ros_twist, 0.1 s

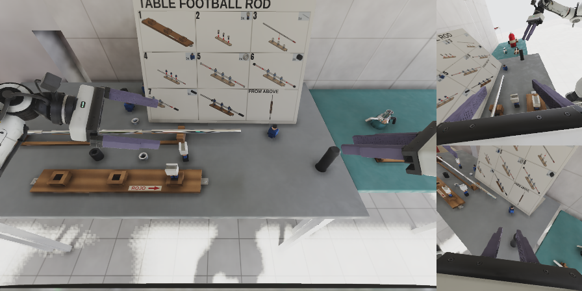R 433 -332 986, 58 40 -71, 57 -82 0, 38. L 499 169 997, 22 -88 -43, -98 -19 -11, 128. Base. Head 0 52. Camera 145 0 1352, 62 0 -79, 0 -100 0

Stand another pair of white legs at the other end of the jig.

right_twist: {linear: {x: 0.000, y: 0.000, z: 0.000}, angular: {x: 0.00, y: 0.00, z: 0.00}}
right_gripper: {position: 0.038}
left_twist: {linear: {x: 0.024, y: -0.058, z: -0.103}, angular: {x: 0.53, y: 0.26, z: -0.09}}
left_gripper: {position: 0.128}
cmd_vel: {linear: {x: 0.000, y: 0.000}, angular: {z: 0.00}}
head: {pan: 0.00, tilt: 0.00}
